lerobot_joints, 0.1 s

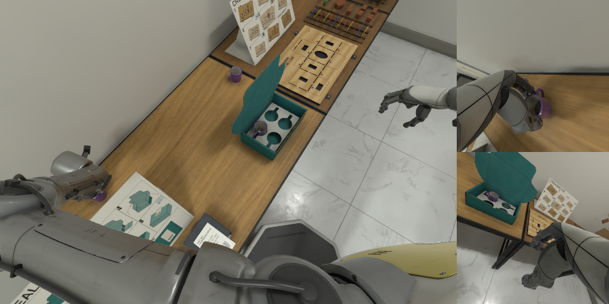R joints 5 60 -22 136 43 -66 23, 488 -299 933, 0 0 -100, 87 49 0, 66, tips 12 10 134, 25 92 136, 6 92 136, -11 43 71. L joints 53 79 -115 72 74 -40 117, 429 785 779, -10 -16 -98, 6 -99 16, 48, tips 13 -19 134, 26 -84 135, 7 -84 135, -11 -45 62. Torso joints 791. Base. Camera 171 275 1548, 41 -2 -91, -14 -99 -4
{"right_j1.pos": 4.7, "right_j2.pos": 60.1, "right_j3.pos": -22.3, "right_j4.pos": 135.6, "right_j5.pos": 43.1, "right_j6.pos": -65.6, "right_j7.pos": 23.4, "right_grip.pos": 64, "right_thumb_x.pos": 11.9, "right_thumb_y.pos": 9.6, "right_thumb_z.pos": 133.6, "right_index_x.pos": 25.2, "right_index_y.pos": 91.9, "right_index_z.pos": 135.7, "right_middle_x.pos": 6.5, "right_middle_y.pos": 91.7, "right_middle_z.pos": 135.7, "right_ring_x.pos": -11.1, "right_ring_y.pos": 43.2, "right_ring_z.pos": 71.2, "left_j1.pos": 53.0, "left_j2.pos": 79.2, "left_j3.pos": -115.3, "left_j4.pos": 72.5, "left_j5.pos": 74.4, "left_j6.pos": -39.6, "left_j7.pos": 116.8, "left_grip.pos": 47, "left_thumb_x.pos": 13.4, "left_thumb_y.pos": -19.2, "left_thumb_z.pos": 133.8, "left_index_x.pos": 26.0, "left_index_y.pos": -84.0, "left_index_z.pos": 135.2, "left_middle_x.pos": 6.7, "left_middle_y.pos": -83.7, "left_middle_z.pos": 134.9, "left_ring_x.pos": -10.8, "left_ring_y.pos": -44.8, "left_ring_z.pos": 61.8, "t1.pos": 791.1, "forward.pos": 0.0, "left.pos": 0.0, "turn_left.pos": 0.0}

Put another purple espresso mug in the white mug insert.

{"right_j1.pos": 4.6, "right_j2.pos": 60.1, "right_j3.pos": -22.3, "right_j4.pos": 135.6, "right_j5.pos": 43.1, "right_j6.pos": -65.6, "right_j7.pos": 23.4, "right_grip.pos": 64, "right_thumb_x.pos": 11.8, "right_thumb_y.pos": 9.1, "right_thumb_z.pos": 133.6, "right_index_x.pos": 25.2, "right_index_y.pos": 91.8, "right_index_z.pos": 135.7, "right_middle_x.pos": 6.8, "right_middle_y.pos": 91.5, "right_middle_z.pos": 135.6, "right_ring_x.pos": -11.1, "right_ring_y.pos": 43.4, "right_ring_z.pos": 70.8, "left_j1.pos": 53.2, "left_j2.pos": 79.6, "left_j3.pos": -115.3, "left_j4.pos": 72.9, "left_j5.pos": 74.3, "left_j6.pos": -39.8, "left_j7.pos": 116.8, "left_grip.pos": 33, "left_thumb_x.pos": 15.5, "left_thumb_y.pos": -47.3, "left_thumb_z.pos": 126.8, "left_index_x.pos": 23.9, "left_index_y.pos": -67.3, "left_index_z.pos": 132.3, "left_middle_x.pos": 6.4, "left_middle_y.pos": -69.2, "left_middle_z.pos": 131.0, "left_ring_x.pos": -10.8, "left_ring_y.pos": -45.0, "left_ring_z.pos": 60.8, "t1.pos": 791.1, "forward.pos": 0.0, "left.pos": 0.0, "turn_left.pos": 0.0}
